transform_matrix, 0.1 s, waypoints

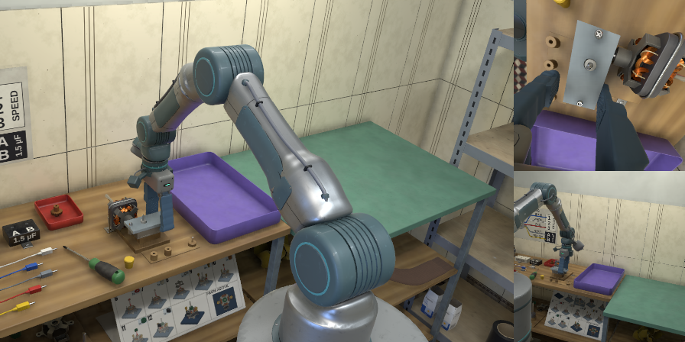R 643 -250 59, 0 0 -100, 95 -31 0, 62. Camera -208 717 930, 44 -76 -48, -82 -55 12
matrix: 0.311 0.951 -0.004 0.643 0.951 -0.311 -0.002 -0.250 -0.003 -0.003 -1.000 0.059; gripper: 0.062

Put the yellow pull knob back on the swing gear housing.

matrix: 0.324 0.946 -0.005 0.643 0.946 -0.324 0.001 -0.250 0.000 -0.005 -1.000 0.074
